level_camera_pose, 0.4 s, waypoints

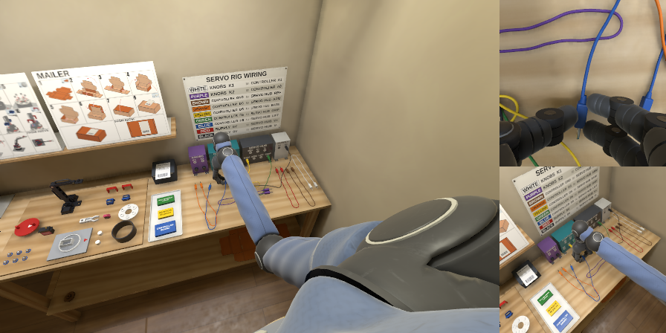R -129 880 777, -1 100 0, -99 -1 -10, 6, tips 0 -16 175, 15 13 177, -15 11 177. Base. Head -34 45. Camera 944, 0 71 70, 100 0 0
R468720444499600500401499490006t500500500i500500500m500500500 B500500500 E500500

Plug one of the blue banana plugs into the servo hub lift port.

R485713456500600501401500487000t500510496i500490496m500492497 E501500
